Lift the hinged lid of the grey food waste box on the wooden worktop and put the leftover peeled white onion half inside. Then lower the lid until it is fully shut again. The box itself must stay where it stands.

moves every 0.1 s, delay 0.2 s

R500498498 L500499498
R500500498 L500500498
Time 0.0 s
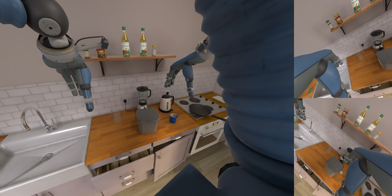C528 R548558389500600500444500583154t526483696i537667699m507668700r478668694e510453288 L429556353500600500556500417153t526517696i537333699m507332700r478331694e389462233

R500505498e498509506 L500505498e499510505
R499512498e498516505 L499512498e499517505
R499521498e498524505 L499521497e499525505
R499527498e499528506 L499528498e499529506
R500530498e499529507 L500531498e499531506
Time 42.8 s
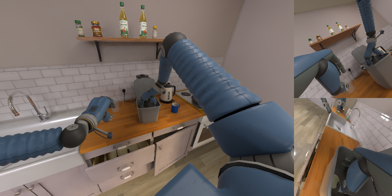C528 R505635449510599507401510508055t527534698i542615700m511615699r482565606e530500361 L439600387500572569500569428043t526460698i537391700m507390699r478389694e350553252

R500460499
R500461498
R500460498
R500458498
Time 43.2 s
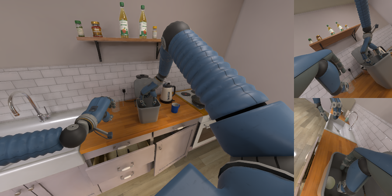C528 R505620449511599507401510508055t527534698i542615700m511615699r482565606e529491356 L439600387500572569500569428043t526460698i537391700m507390699r478389694e350553252

R500450501498505502500e503493496
R499442506496510504500e507493497
R499444510494515506500e510497501
R499452512493518507500
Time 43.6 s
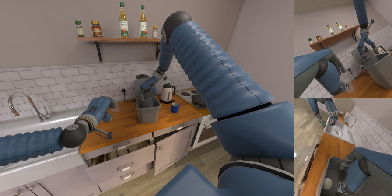C528 R505606449510599506401509510055t527534698i542615700m511615699r482565606e530485352 L439600387500572569500569428043t526460698i537391700m507390699r478389694e351553252

R499463513493520508500
R499470514493522509500
R499474514493522509500
R499476513493522509500
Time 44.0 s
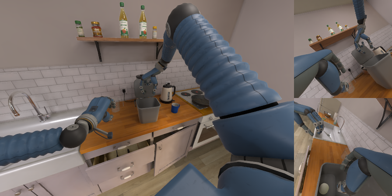C528 R504592453503600498404504527055t527534698i542615700m511615699r482565606e532484352 L439600387500572569500569428043t526460698i537391700m507390699r478389694e350553252

R499476513494521509500
R498476512494521509500
R499476513494521509500
R499476512494521509500
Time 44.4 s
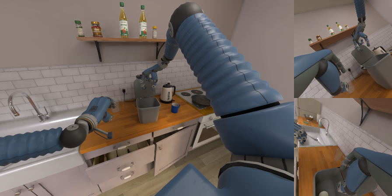C528 R503583458489599489415497553055t527534698i542615700m511615699r482565606e535482351 L439600387500572569500569428043t526460698i537391700m507390699r478389694e350553252

R499476513494521509500
R499476512494521508500e502502502
R499476512494521508500
R499477511494522508500
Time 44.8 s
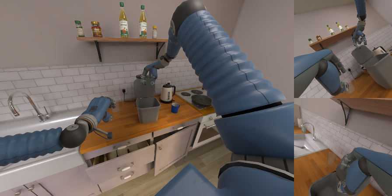C528 R502576462478596485429494570055t527534698i542615700m511615699r482565606e536481351 L439600387500572569500569428043t526460698i537391700m507390699r478389694e350553252

R499477511494522509500
R499477511494521509500
R498477513494521509500
R498478514493521508500
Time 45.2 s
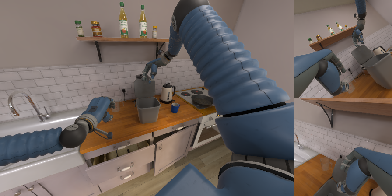C528 R500568467463592485452495587055t527534698i542615700m511615699r482565606e535478348 L439600387500572569500569428043t526460698i537391700m507390699r478389694e350553252

R497480520493521508500
R495483526494520508500
R491492538495517506500
R489500547497512505500
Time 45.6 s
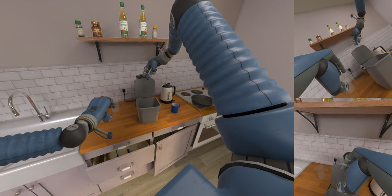C528 R499562473452587488472498596055t527534698i542615700m511615699r482565606e533477347 L439600387500572569500569428043t526460698i537391700m507390699r478389694e350553252

R489507545499507503500
R491509536
R495506520
R497500507
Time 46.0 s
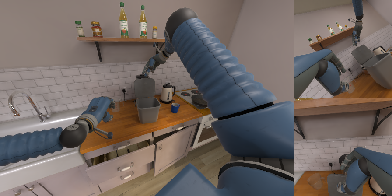C528 R496561487445583490487503599055t527534698i542615700m511615699r482565606e532488355 L439600387500572569500569428043t526460698i537391700m507390699r478389694e350553252

hold
hold
hold
hold
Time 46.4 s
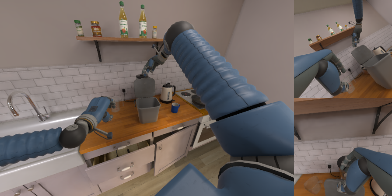C528 R494562492444582491488502599055t527534698i542615700m511615699r482565606e532493358 L439600386500572570500570428043t526460698i537391700m507390699r478389694e350553251

hold
hold
R501498498
hold
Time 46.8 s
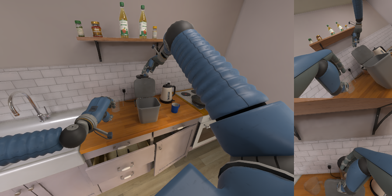C528 R494563493444583492489502599055t527534698i542615700m511615699r482565606e532493358 L439600387500572569500569428043t526460698i537391700m507390699r478389694e350553252

hold
hold
R500505496t500504500i500496500m500496500
R501511495
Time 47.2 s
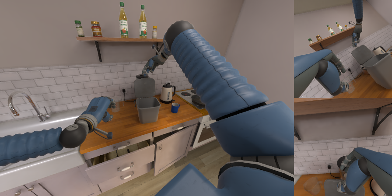C528 R495563493444583492488502599055t527534698i542615700m511615699r482565606e532493358 L439600387500572569500569428043t526460698i537391700m507390699r478389694e350553252

R501517493500501500500t500504500i500496500m500495500e500512507
R501519493t499500500i500499500m499500500e501512507
R501519493t500503500i500498500m500499500r500500498
R501516492t499500500i500499500r500499500
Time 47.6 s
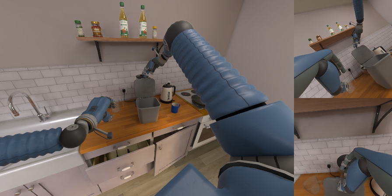C528 R495568492444583492489502599046t527538698i542611700m511611699r482565606e532493358 L439600387500572569500569428043t526460698i537391700m507390699r478389694e350553251

R502508487503499500500t500504500i500498500m500497500r500500498
R503499479507498500500t500501500i500499500m500499500r500500501
R505492465512495500500t500505499i500498499m500498499r500501498
R507490453515493500500t500499500i500501500m500501500r500500502
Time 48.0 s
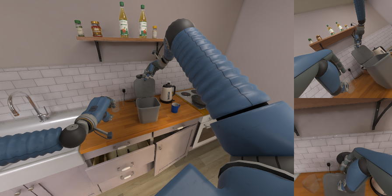C528 R495572490444582494489500599043t526540698i542609700m511610699r482564605e532492357 L439600387500572569500569428043t526460698i537391700m507390699r478389694e350553251

R508494444517491499500
R508501442517491498500e516468476
R507508442517491498500e498480479
R507514443518491497500e489488484
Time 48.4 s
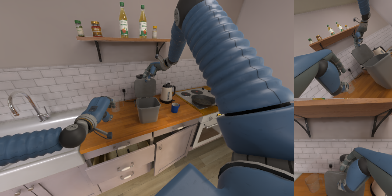C528 R498570476444582506482481597043t526541698i542609699m511610699r482565607e537476347 L439600387500572570500570428043t526460698i537391700m507390699r478389694e350553252

R506521443518491496500e487494490
R507527443519492496500e489500496
R507533445517492495500e488507504
R505539450514491493500
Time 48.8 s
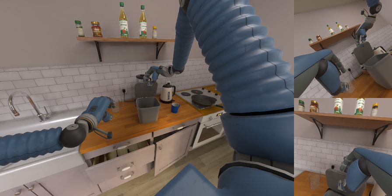C528 R501577457446581523473458587044t526540698i542610699m511610699r482565607e536466336 L439600387500572569500569428043t526460698i537391700m507390699r478389694e350553252

R502544457510489490500
R500550463507489488500
R498553468506489487500
R498555471505491486500e471532520
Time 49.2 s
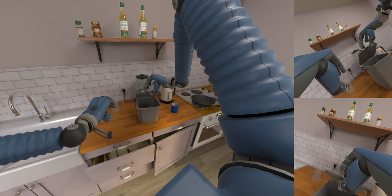C528 R503591442452582532461448576044t526540698i542610700m511610699r482565607e531470338 L439600387500572569500569428043t526460698i537391700m507390699r478389694e350553253

R498551472507493488500e470534520
R500544473510496492500
R502533474513498497500
R503521479513499501500
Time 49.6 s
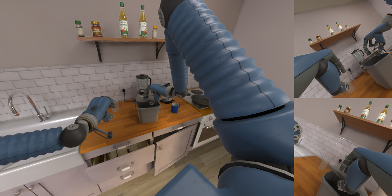C528 R503606434460585535449448569044t526540698i542610699m511610699r482565607e524476342 L439600387500572569500569428043t526460698i537391700m507390699r478389694e350553252

R504512485511499503500
R503506490507499504500
R502506494504499503500
R501508496
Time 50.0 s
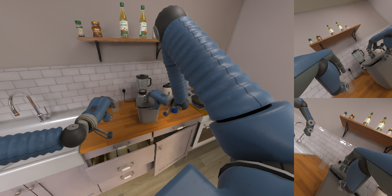C528 R504614429460579547449438560044t526540698i542610700m511610699r482565607e521486349 L439600387500572569500569428043t526460698i537391700m507390699r478389694e350553252

R500512497
R500513498
R500514498
R500516498
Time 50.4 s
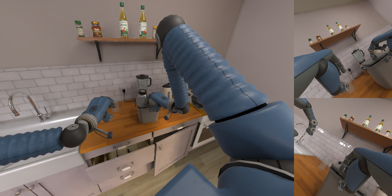C528 R505617428458576549450435558045t526540698i542610700m511611699r482565607e523490353 L439600387500572569500569428043t526460698i537391700m507390699r478389694e350553252

R499515498m500498500
R499512499m500496501
R499511499i500499500
Rm500494501
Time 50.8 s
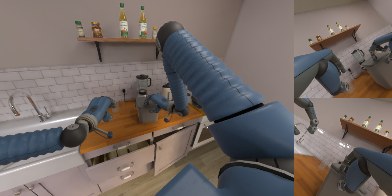C528 R505619429457574551451433556047t526540698i542611700m511614699r482565607e523495357 L439600388500572569500569428043t526460698i537391700m507390699r478389694e350553253

Ri500498500m500493501
Rm500492501
R499508500
R498500499i500498500m499492501
R499490498i500498500m499491500
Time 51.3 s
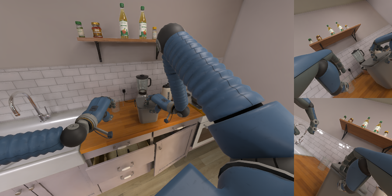C528 R505619429456574551451432556046t526540698i542611700m511613700r482565607e524495358 L439600388500572569500569428043t526460698i537391700m507390699r478389694e350554254

R500484494i500498500
R503480488i500500499e493480484
R510472481i500501500m500498499
R517466478m500504499
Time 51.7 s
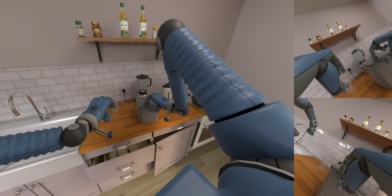C528 R505618428457576550450434557042t526540698i542609700m511607700r482565607e524492355 L439601388500572569500569428043t526460698i537391700m507390699r478389694e350553253

R526463480m500505499
R530465483m500505500
R528471488
R523478491
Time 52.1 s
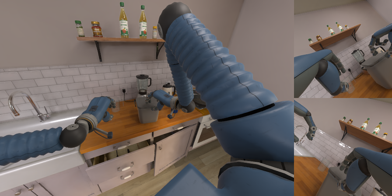C528 R510608422458576549450435558043t526540698i542610700m511608699r482565607e525483348 L439600387500572570500570428043t526460698i537391700m507390699r478389694e350553252

R514486494
hold
R501496498
hold
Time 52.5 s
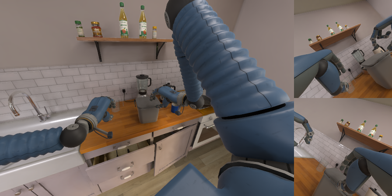C528 R518600419458577549450436558044t526540698i542610700m511610699r482565607e529476345 L439600387500572569500569428043t526460698i537391700m507390699r478389694e350553252

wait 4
R499497498
hold
hold
R500498497
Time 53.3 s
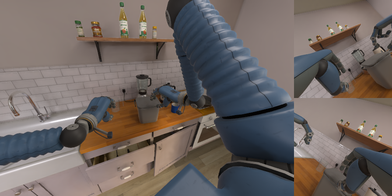C528 R518600419458577549450436558044t526540698i542610700m511610699r482565607e530476344 L439600387500572569500569428043t526460698i537391700m507390699r478389694e350553252

hold
hold
hold
hold
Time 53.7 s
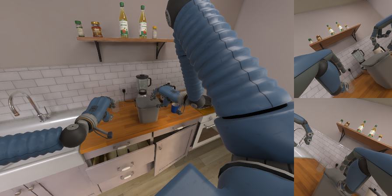C528 R518600419458577549450436558044t526540698i542610700m511610699r482565607e530476344 L439600387500572569500569428043t526460698i537391700m507390699r478389694e350553252

hold
hold
hold
hold
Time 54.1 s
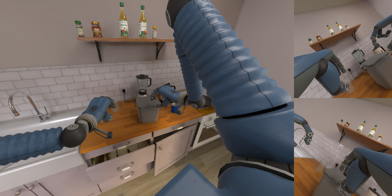C528 R518600418458577549450436558044t526540698i542610700m511610699r482565607e530476344 L439600387500572569500569428043t526460698i537391700m507390699r478389694e350553252

hold
hold
hold
hold
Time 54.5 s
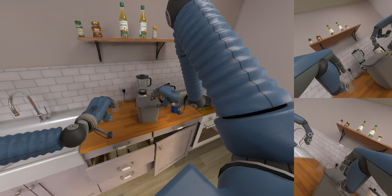C528 R518600418458577549450436558044t526540698i542610700m511610699r482565607e530476344 L439600387500572569500569428043t526460698i537391700m507390699r478389694e350553252

done
